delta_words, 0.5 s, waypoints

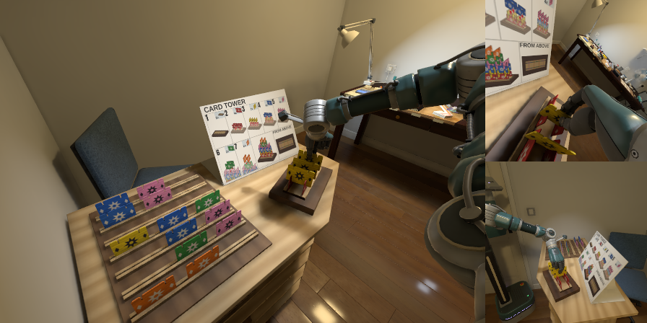R 251 417 662, 4 100 4, 51 -5 86, 0, tips 15 40 124, 23 53 125, 6 53 125, -10 42 56, -22 41 51. Base. Camera 544, 1 56 83, 100 -2 0

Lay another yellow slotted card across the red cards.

R left 1 down 7t501512495i499494497m499494497r500500500l500500500 B500500500
